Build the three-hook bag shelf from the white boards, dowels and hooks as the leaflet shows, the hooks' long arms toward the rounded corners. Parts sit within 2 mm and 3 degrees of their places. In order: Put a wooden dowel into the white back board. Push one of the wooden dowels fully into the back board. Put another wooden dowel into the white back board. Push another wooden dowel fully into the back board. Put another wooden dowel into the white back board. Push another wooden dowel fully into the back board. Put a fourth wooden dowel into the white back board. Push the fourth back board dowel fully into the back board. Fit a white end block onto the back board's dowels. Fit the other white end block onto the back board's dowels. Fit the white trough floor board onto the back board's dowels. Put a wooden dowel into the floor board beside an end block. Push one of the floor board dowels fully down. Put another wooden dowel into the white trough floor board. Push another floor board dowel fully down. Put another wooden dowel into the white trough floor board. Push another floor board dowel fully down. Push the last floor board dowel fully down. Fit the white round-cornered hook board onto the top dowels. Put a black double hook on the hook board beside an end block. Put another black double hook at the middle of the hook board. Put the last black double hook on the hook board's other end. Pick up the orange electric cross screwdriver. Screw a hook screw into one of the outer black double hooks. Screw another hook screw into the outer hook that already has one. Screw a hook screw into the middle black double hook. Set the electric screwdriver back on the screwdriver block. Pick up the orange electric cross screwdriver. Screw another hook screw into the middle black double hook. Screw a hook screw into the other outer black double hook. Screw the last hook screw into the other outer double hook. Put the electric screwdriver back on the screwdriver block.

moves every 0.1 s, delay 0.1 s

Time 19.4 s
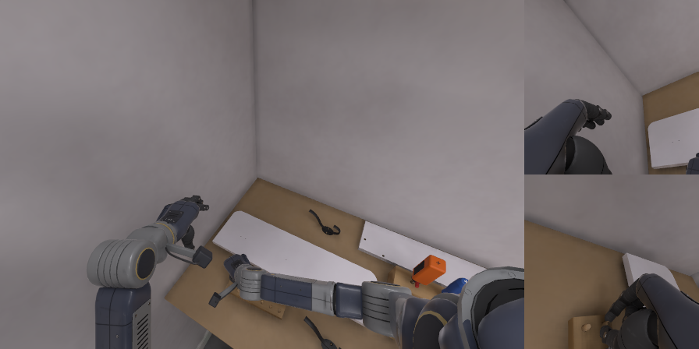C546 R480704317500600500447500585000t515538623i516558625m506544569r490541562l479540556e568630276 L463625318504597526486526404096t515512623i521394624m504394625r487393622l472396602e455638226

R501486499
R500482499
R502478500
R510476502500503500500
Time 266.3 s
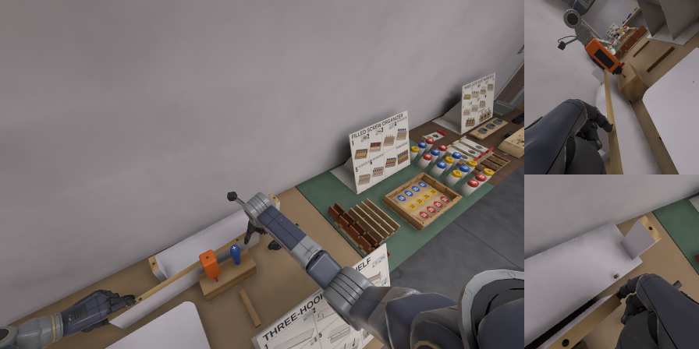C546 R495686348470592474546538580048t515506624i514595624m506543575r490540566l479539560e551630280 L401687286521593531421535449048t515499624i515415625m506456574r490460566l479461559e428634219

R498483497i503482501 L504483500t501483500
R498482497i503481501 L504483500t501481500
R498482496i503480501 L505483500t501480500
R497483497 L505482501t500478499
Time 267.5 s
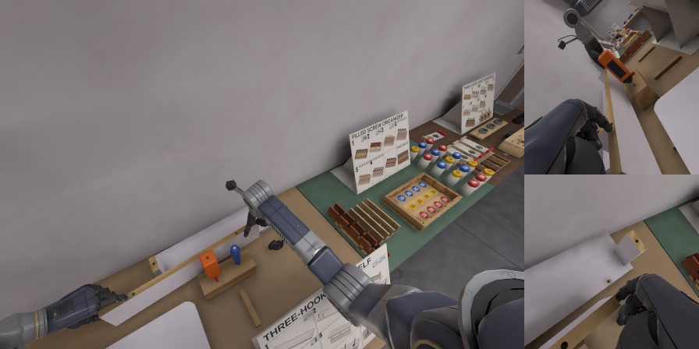C546 R495674349470592474547538580047t516506624i514592625m506543575r490540566l479539560e551629282 L401675285521593531421535449045t514495624i515415625m506456574r490460566l479461559e430635218

Lt502473498
Ri504475499
R498493497i504474499 L509492504t503472497
R502484500 L513483507
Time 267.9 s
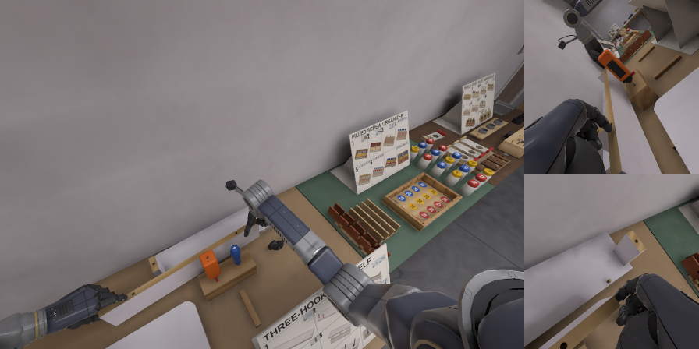C546 R496674349470592474547538580046t516506624i515591625m506543575r490540566l479539560e551629282 L400674285521593531421535449044t515495624i515415625m506456574r490460566l479461559e430635218

R507478504i504473498 L520478511501502499500t504472497
R513478508500498502500 L525478515502502499500t504472497
R518484511i503473498 L529483519
R520490513i503473498 L533490522t503471497
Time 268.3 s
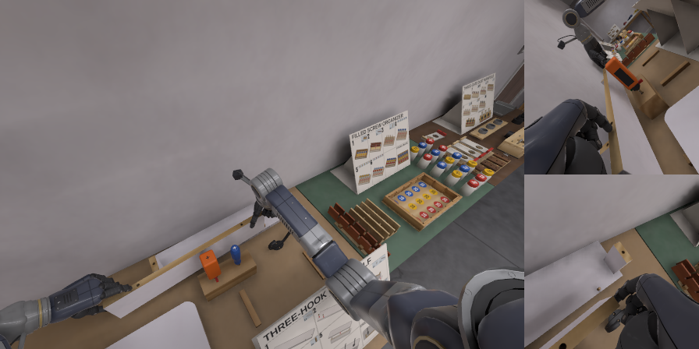C546 R502665353470592475547537580046t515506624i515590625m506543575r490540566l479539560e553628284 L406666290520593531421534449044t517494624i515415625m506456574r490460566l479461559e432635219

R521496515500498502500i503473498e510495507 L534495523502501499500
R522499515 L534497523t503470497
R522499515 L534498522
R521499515500499502500i504472498 L535498522502502499500
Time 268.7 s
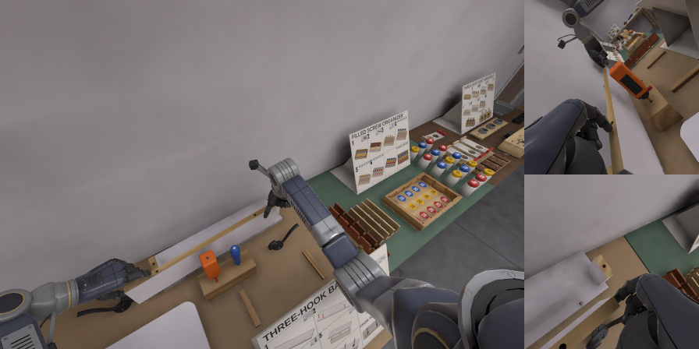C546 R513664362469592476547537580046t515506624i515589625m506543575r490540566l479539560e557626286 L417665299520593532421534450043t518493624i515415625m506456574r490460566l479461559e437636220

R517500516 L531499524e499500501
R512501518 L525500526t502471496
R503510513500498502500 L517509521
R495522505i503472498 L510520513t501470496
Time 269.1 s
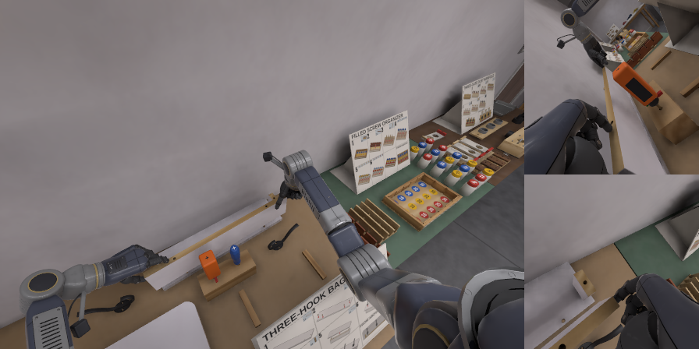C546 R522665372469592477548536580046t515506624i515589625m506543575r490540566l479539560e559623290 L426666309520593532420534451043t519493624i515415625m506456574r490460566l479461559e436636221

R492525498 L506523506502501499500
R492521494500498502500i503471498 L506519502
R493513493 L507511500
L508503500
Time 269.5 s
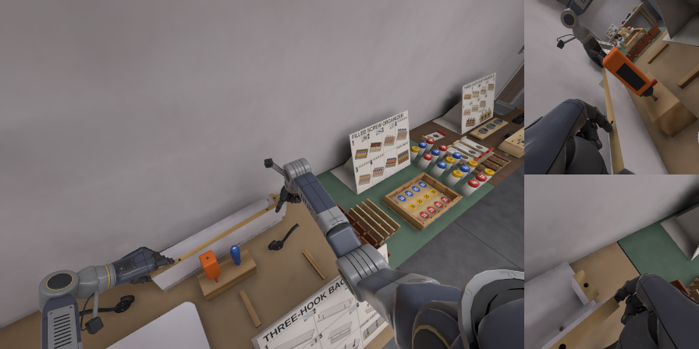C546 R523674373469592477547536580046t515506624i515589625m506543575r490540566l479539560e559623290 L426675311520593532420534451043t519493624i515415625m506456574r490460566l479461559e436636222

R493501495
L508499502
R492500495
hold
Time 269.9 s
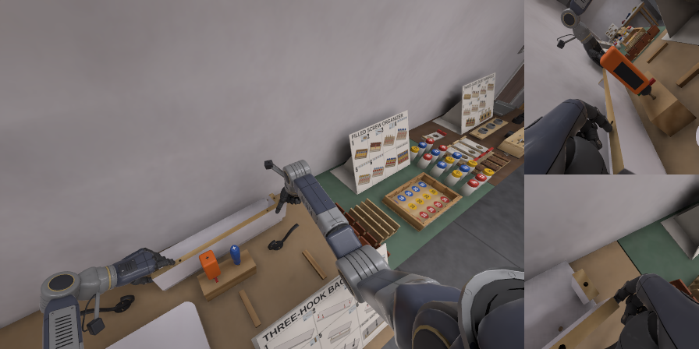C546 R523675373468592478547536581045t515506624i515588625m506543575r490540566l479539560e558623290 L426676311519593532420534451043t519493624i515415625m506456574r490460566l479461559e436636222

Lt500469496
hold
R491501495i504471497 L506498502502501498500
R490502497500498503500 L504499505503501499500
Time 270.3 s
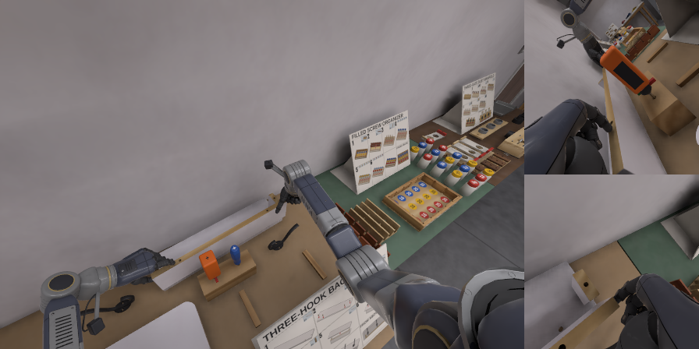C546 R523675373468592478547535581045t515506624i515588625m506543575r490540566l479539560e558623290 L426676311519593533420534451043t518493624i515415625m506456574r490460566l479461559e436636222

R488503499 L503500507
R488504499501499503500 L503500508502501500500
R489503498 L504500506
R491501495500498503500 L506499503502501499500
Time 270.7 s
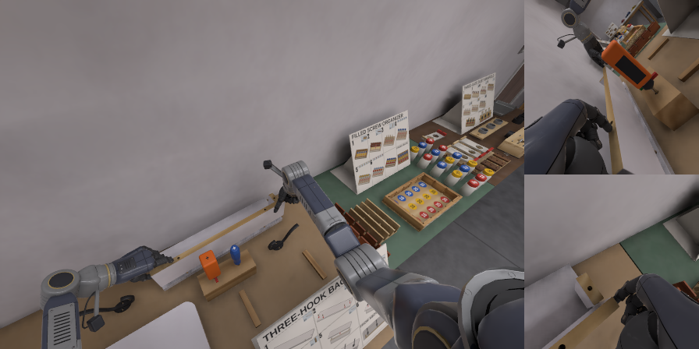C546 R521676375467592480548535581045t515506624i515588625m506543575r490540566l479539560e558623290 L424677313518592534419533452042t518493624i515415625m506456574r490460566l479461559e434636223

hold
R493500494499498502500
hold
hold
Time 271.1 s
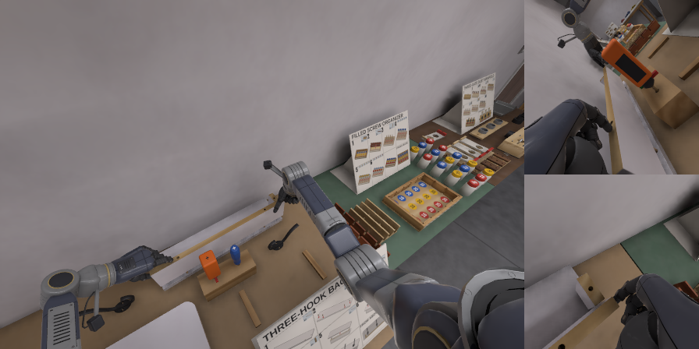C546 R521676375466592480547535581045t515506624i515588625m506543575r490540566l479539560e557623290 L423677314517592535419533452042t518493624i515415625m506456574r490460566l479461559e433636223

R492501495 L509498501
R492501495501498503500 L510498500502501499500
R493501495i503471496 L510498500503501500500
L509498501
hold
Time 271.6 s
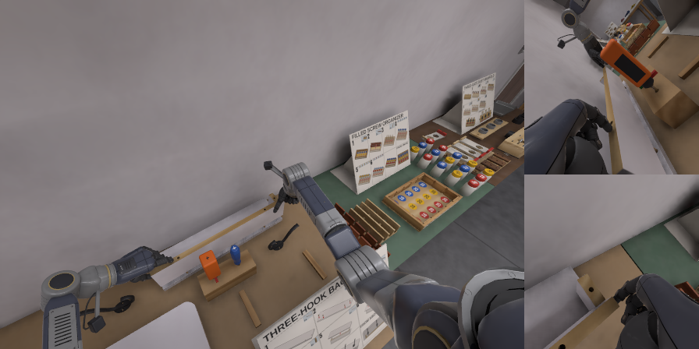C546 R521677375466592481547534582045t515506624i515588625m506543575r490540566l479539560e558624289 L424677313516592536418533452042t518493624i515415625m506456574r490460566l479461559e435636222

Ri504473497
Lt502469495
R491500495500497503500i504474497
L509499501502501498500
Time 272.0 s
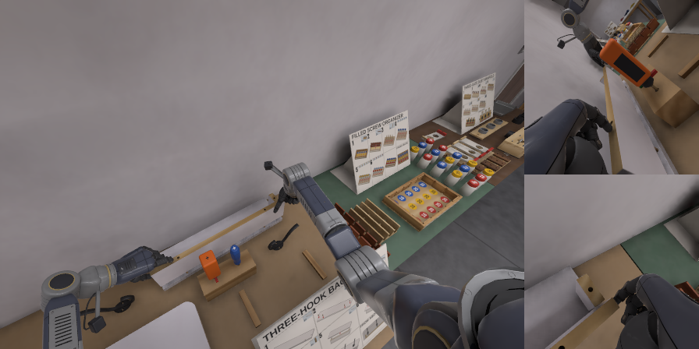C546 R521677375466592482547534582044t515506624i515587625m506543575r490540566l479539560e558624289 L424677313516592536418533453042t518493624i515415625m506456574r490460566l479461559e435636222

hold
Ri504474498
hold
hold
hold
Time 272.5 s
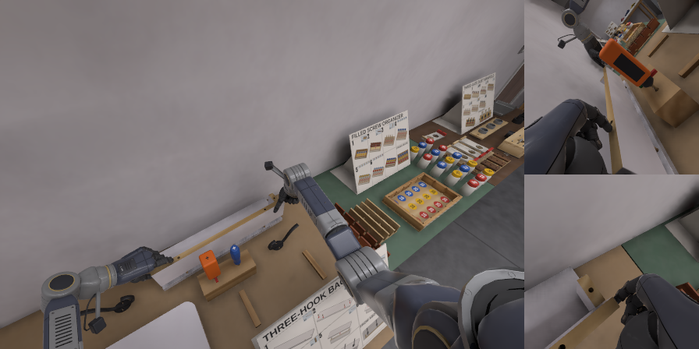C546 R521677375465592482546534582045t515506624i514588625m506543575r490540566l479539560e558624289 L424677313516591537418533453041t518492624i515415625m506456574r490460566l479461559e435636222

R491499493500498502500 L508498500t501471496
R491498492 L508497498502501499500
R492499492500498502500
Lt501471496
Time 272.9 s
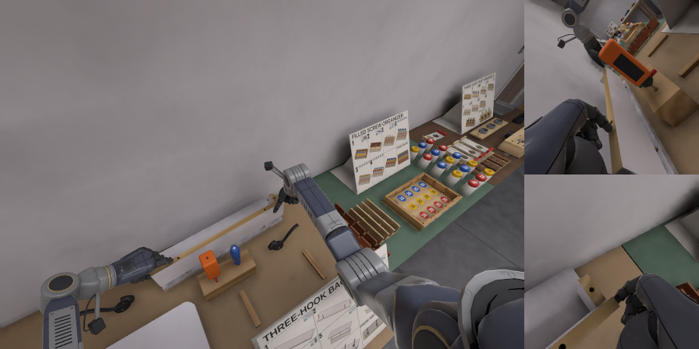C546 R521676375465592483546533582045t515506624i515588625m506543575r490540566l479539560e558624288 L424677313515591538418533453041t518492624i515415625m506456574r490460566l479461559e436636222

R492500494
hold
L508499502t501472496
R492502494 L508501502
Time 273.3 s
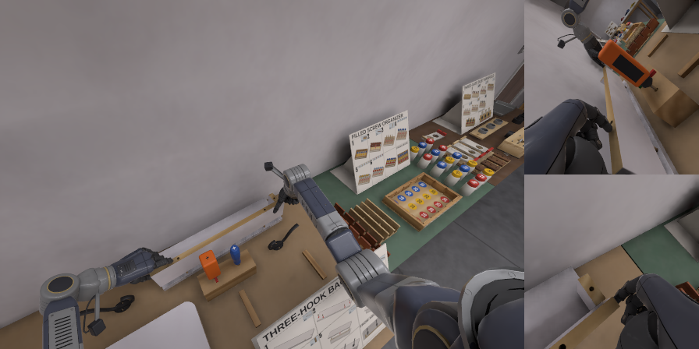C546 R521676375465592483546533582045t515506624i515588625m506543575r490540566l479539560e558625288 L424677313515591538418533453041t518492624i515415625m506456574r490460566l479461559e436636222

R492504494 L509502501
R493506494 L509503501
R493506494i505472498 L509504501
R492506494 L508504502
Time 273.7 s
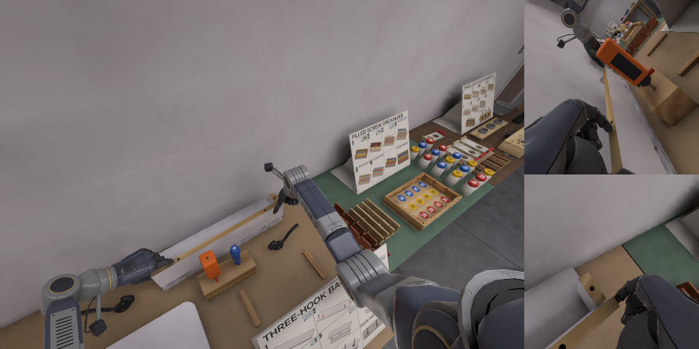C546 R521678375465592483546533582045t515506624i515588625m506543575r490540566l479539560e558625288 L424678313515591538418533453042t518492624i515415625m506456574r490460566l479461559e436636222

R492506495 L508503502
R492506495 L509504501
R492507494 L509505501t502473496
Ri502472497 L509504502
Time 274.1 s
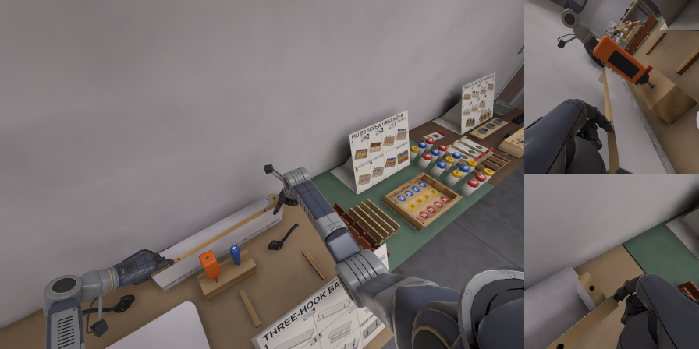C546 R521680375465592484546532582045t515506624i517588626m506543575r490540566l479539560e558625288 L423680313515591538418533453041t516491624i515415625m506456574r490460566l479461559e436636223

Ri502473497
Lt504475497
Li501500500
R492505493 L509503502t504475497
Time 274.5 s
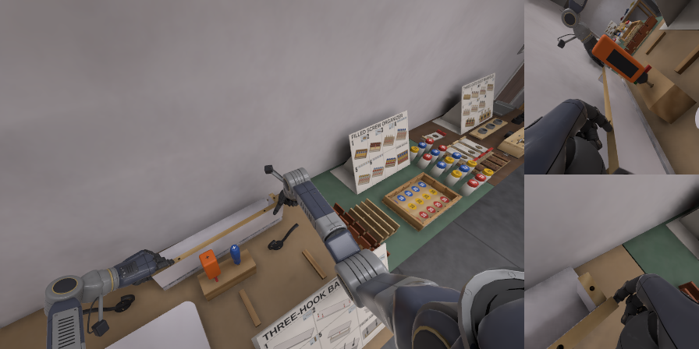C546 R521680376465592484546532583044t515506624i516587625m506543575r490540566l479539560e557625289 L423681313515591538418533453041t516491624i515414625m506456574r490460566l479461559e436636223

R491507494i503475498 L509505504
R490510496 L508508505t504476498
R493508498 L505507503i500501501
R496505499 L503505501t503476498i500502501
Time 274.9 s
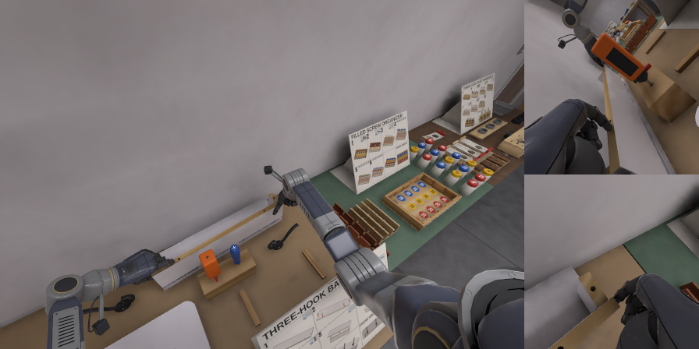C546 R520682377465592484546532583044t515506624i516586625m506543575r490540566l479539560e557624290 L423681314515591538418533453041t517491624i515413625m506456574r490460566l479461559e434636224

R499503500i502477498 L501504499
R500501500i502480498 L500502498t503480497i501505500
R501499500i502484498 L499501496t502482498
R502496500i501488499 L498498496t502485498i501507500
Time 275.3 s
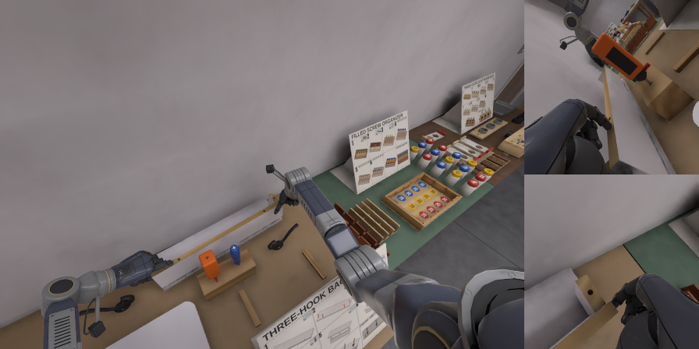C546 R522682378464592483545533583040t515506624i516577626m506543575r490540566l479539560e557623290 L421681313516591538418534454036t519484624i515411625m506456574r490460566l479461559e434636223

R502488499i501492499 L499490496t501488499i500508500
R501479499i500496500 L500480497t501492499i500507500
R500476498i500499500 L502476498t500496499i499500500
R500477498i500503500e504496505 L502477499t499500500i500497500e495499498
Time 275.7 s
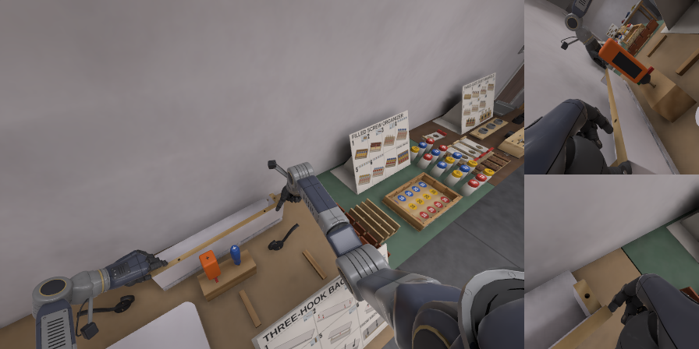C546 R523676378464591482545534583038t515506624i517574626m506543575r490540566l479539560e558623290 L420676311517591539418535454025t520478624i515418625m506456574r490460566l479461559e434636222

R501485499i499507500 L500486499t497510501
Ri499513500 L500495499t496514501i500498500
Ri499511500 Lt496513500
Ri499508500
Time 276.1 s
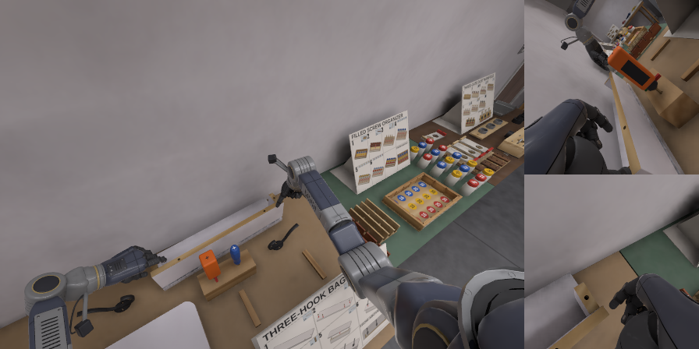C546 R523671378464591482544534583042t515506624i516583626m506543575r490540566l479539560e559622291 L421672312517591538418535454036t517486625i515415625m506456574r490460566l479461559e433636222

hold
R500499499501499500500t500502500i500499500 L501498499
R496499499503494499500t500509500i500492500m500500498r500500499l500500499 L503495500499500500500
R493499500505489498500t500502500i500498500m500500499 L505491502497500501500
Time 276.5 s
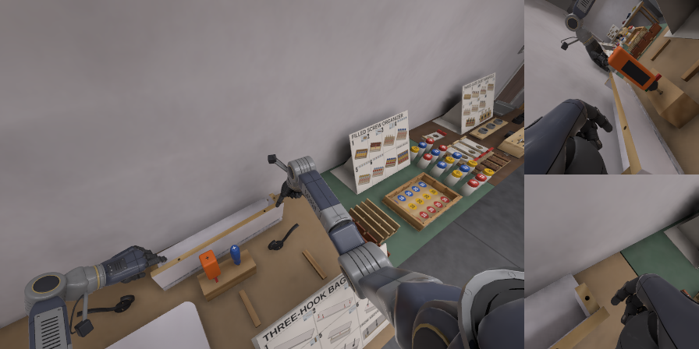C546 R522671378464592482543533584044t515507624i515587626m506543575r490540566l479539560e559622291 L421671312517591538418535454041t515492624i515415625m506456574r490460566l479461559e433636222

R491499501506485497500t500510500i500492500m500500499 L506488504496500501500
R490499501507484496500t500497500i500503500m500500501 L508486505496501501500
R489499500508484496500r500500501 L510485506495501502500
R490499500508483497500 L511485507493500502500
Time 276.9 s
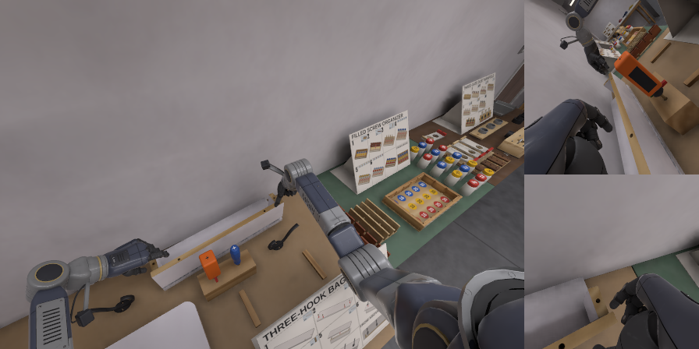C546 R518671379473595484524523594036t515512625i515582626m506543574r490540566l479539559e560623290 L424666314516593532417531453041t515492624i515415625m506456574r490460566l479461559e431635223

R490499500508483497500 L513487508494500501500
R490499500508484497500 L516491509495500501500
R490499500508484496500 L517496511494500502500
R491499500508484496500 L517500511494500502500
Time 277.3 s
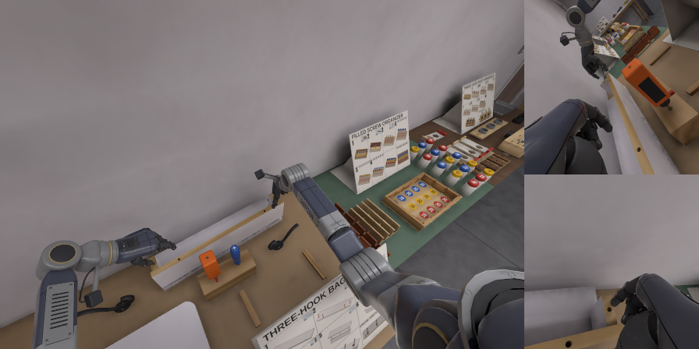C546 R514671380481598490500511599041t515508624i515586626m506544574r490540566l479539559e560624289 L430662318514596523417524450041t515492624i515415625m506456574r490460566l479461559e427634226

R490500500507483497500 L516506510494501501500
R490500500507483497500 L513511508494501501500
R490499500508484496500 L510514506495500502500
R491499499508484496500 L509515505495500502500
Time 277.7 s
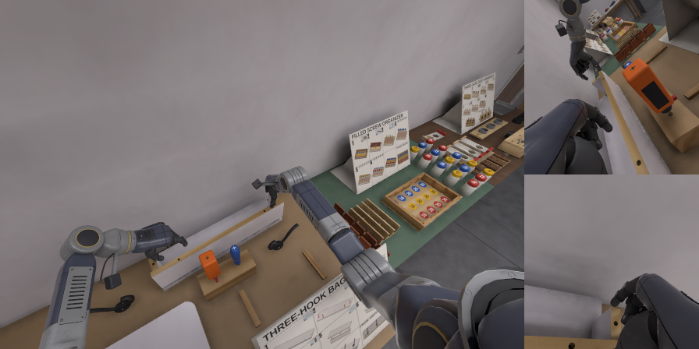C546 R510671380489599497475500597041t515508624i515586626m506544574r490540566l479539559e561624288 L436665322512598513416517449041t515492624i515415625m506456574r490460566l479461559e423632231

R492499499508483497500e506497502 L508513504496500501500
R492500499507484497500 L507510503497500501500
R493501500506488497500 L506508502497500501500
R493502500504491498500 L504506502498500501500
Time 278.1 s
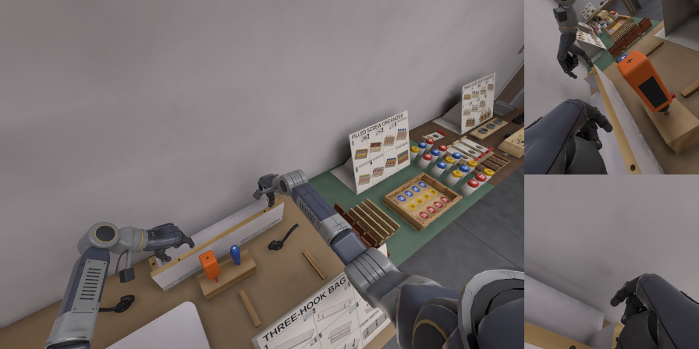C546 R506672381494600506453492588041t515508624i515586626m506544574r490540566l479539559e563624288 L439671324510599507416512448041t515492624i515415625m506456574r490460566l479461559e422631234

R496501499502495500500
hold
hold
R501500499 L501500498
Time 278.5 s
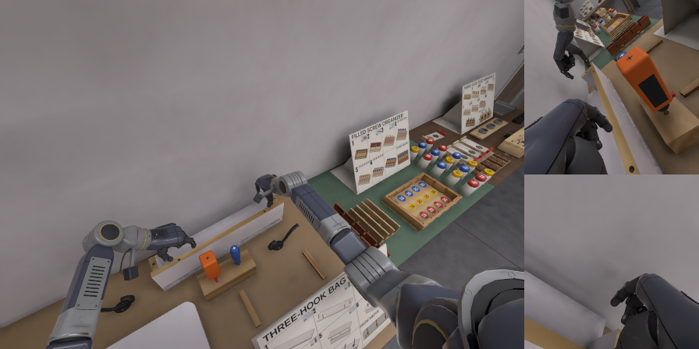C546 R505672381494599508447490584041t515508624i515586626m506544574r490540566l479539559e563624288 L439672324509599506415511448041t515492624i515415625m506456574r490460566l479461559e422631235

R501505499 L501505498
R500509498 L501510498
R500510498 L501511498
R501509499 L500508499
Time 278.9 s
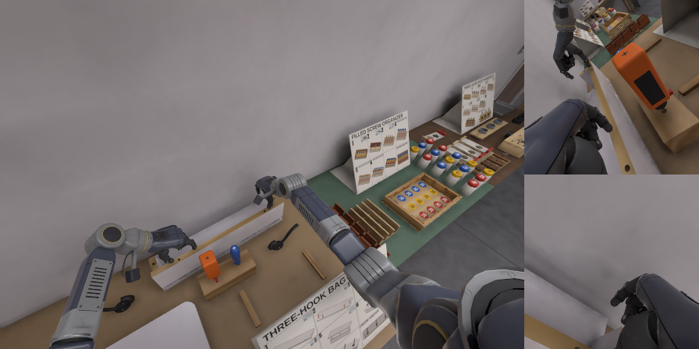C546 R504675381494599508447490584041t515508624i515586626m506544574r490540566l479539559e562624288 L439675324509599506415511448041t515492624i515415625m506456574r490460566l479461559e422631235

R501507499 L500507499
R501510498t499501500 L500508499
R501513498 L501511499
R500515499 L501514500
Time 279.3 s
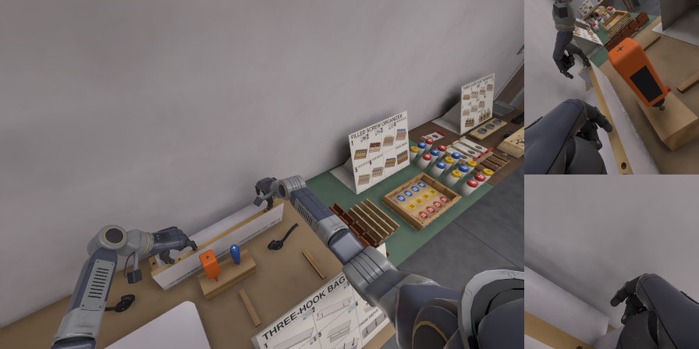C546 R504677382494599509447490584041t515508624i515586626m506544574r490540566l479539559e561624290 L439677325508599506416510448040t515491624i515415625m506456574r490460566l479461559e422632236

R500516499 L500516500
R501518499 L500517500t501502501
R501521499 L501519500
R501523499 L501521500e500502498
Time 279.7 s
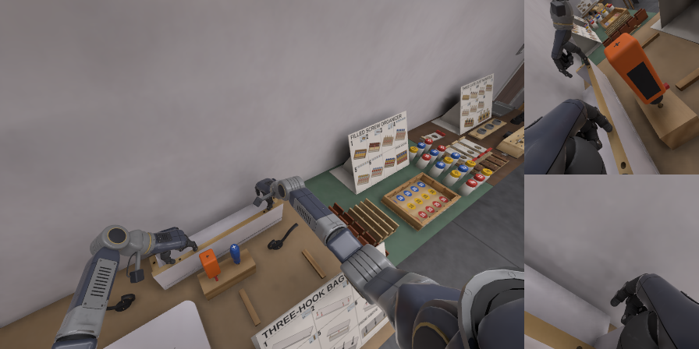C545 R504679383494599508447490584042t515508624i515586626m506544574r490540566l479539559e560623292 L438679326507600506415509447040t515491624i515415625m506456574r490460566l479461559e422632238

R501525498 L500523500
R500526498 L500524500
R500526498t499501501 L501525500t501503502
hold
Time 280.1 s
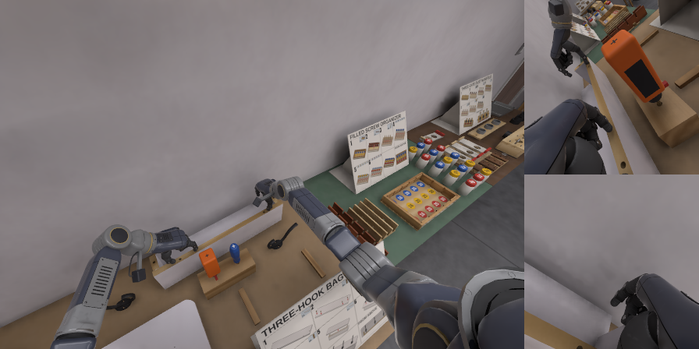C545 R503680385494600508448490585042t515508624i515586626m506544574r490540566l479539559e559623294 L438680327505600506415508447040t515490624i515415625m506456574r490460566l479461559e420631240

R500525499 L500524500t501504502
Rt500500502 L500524500500501495500
R500523499 L500523500
R500513498 L500512499t501505501
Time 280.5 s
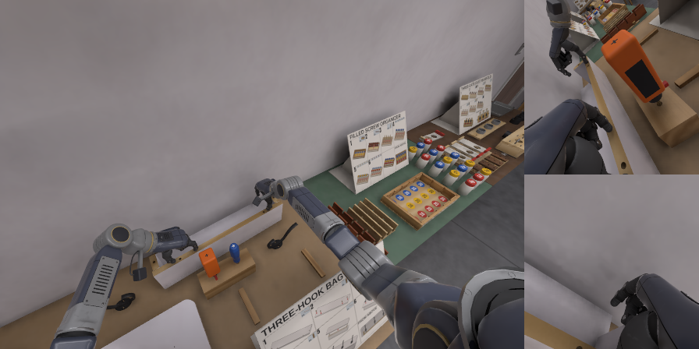C545 R503679385494600507448491585042t515508624i515586626m506544574r490540566l479539559e559623295 L438680328504600505415506447040t515491625i515415625m506456574r490460566l479461559e419631240

R501502497 L499499499
R505490495503501501500 L499483500
R511477490504503501500t499499500 L500465499t501504499i500504500
R522468481504507501500t500500499 L502451495t500496499i500512500
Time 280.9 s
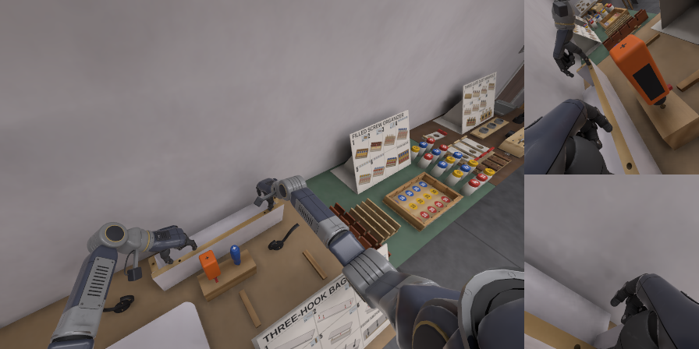C546 R506676380495600508448491585041t515508626i515586626m506544574r490540566l479539559e563624287 L439674324508600504415509448044t515495626i515415625m506456574r490460566l479461559e422631234

R532467473504510501500 L502444494t499494499i500512500
R536470472503511501500 L502444496t499491499i500512500e482488511
R536472474502511501500 L501448499t499490500i500513500e480486513
R535473476502511500500t500499500 L500459501t500490500i500508500
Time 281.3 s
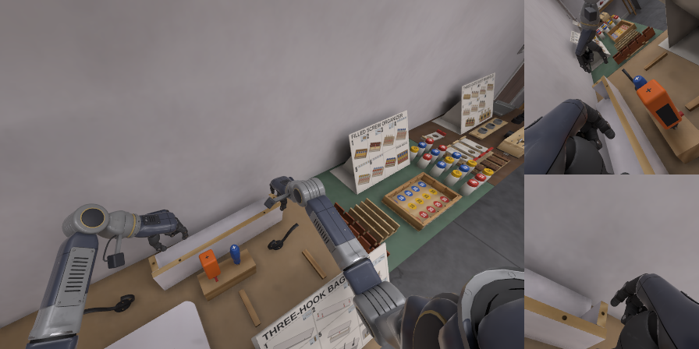C546 R519663371495599514462485591041t515509625i515586626m506544574r490540566l479539559e565632275 L439651324509599506415511448030t515488624i515428626m506456574r490460566l479461559e416629238

R535473476502511500500 L500471501t500490500i500506500
R535473475502511500500 L500484499t500489500i500503500
R536472473502512500500 Lt500489500
R536471473502512500500 Lt501492498i502510497m500500499r500500499
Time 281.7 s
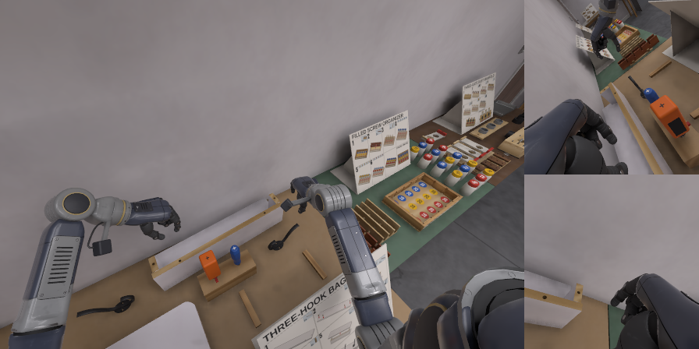C546 R535651360497598519478481596042t515508625i515586626m506544574r490540566l479539559e564636259 L439640324509599506415511448014t515475625i515436626m506456574r490460566l479461559e412625241

R536471473502511500500 Lt500498500i500501500m500501500r500499500
R536472474502511500500 Lt501494498i501505498m500500499
R536473475502511500500 Lt502485496i502512496m500500497r500499498l500499498
R535472475502511500500 Lt500499500i500499500m500499500r500501500l500500501
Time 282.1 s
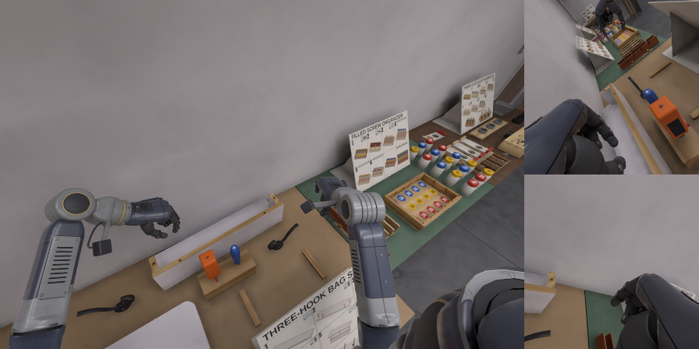C546 R550638350500597523495477597042t515508625i515586626m506544574r490540566l479539559e559638250 L439640324509599506415511448004t515468623i516442624m506456574r490459566l479461559e412625242

R534473475501511500500 Lt500496499i500503499m500500499r500500499l500499499
R530476478501509501500 Lt499508503i498489503m500500502r500500502l500500502
R525480482501508501500 Lr500500501
R517487487501505500500 Li499493502
